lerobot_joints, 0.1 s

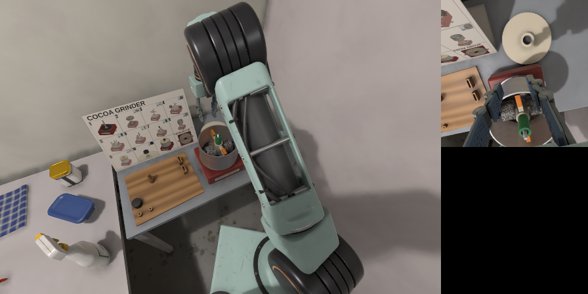R joints -44 45 -22 76 16 62 -17, 540 297 234, 0 -2 -100, 61 -80 2, 46. Torso joints 334. Base. Camera -8 147 769, 58 10 -81, 17 -99 0
{"j1.pos": -44.0, "j2.pos": 44.9, "j3.pos": -21.8, "j4.pos": 76.3, "j5.pos": 16.1, "j6.pos": 62.3, "j7.pos": -16.9, "grip.pos": 33, "t1.pos": 334.3, "forward.pos": 0.0, "left.pos": 0.0, "turn_left.pos": 0.0}

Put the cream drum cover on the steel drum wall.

{"j1.pos": -39.0, "j2.pos": 51.6, "j3.pos": -18.6, "j4.pos": 70.3, "j5.pos": 15.9, "j6.pos": 60.3, "j7.pos": -25.5, "grip.pos": 33, "t1.pos": 334.3, "forward.pos": -0.1, "left.pos": 0.0, "turn_left.pos": 0.0}
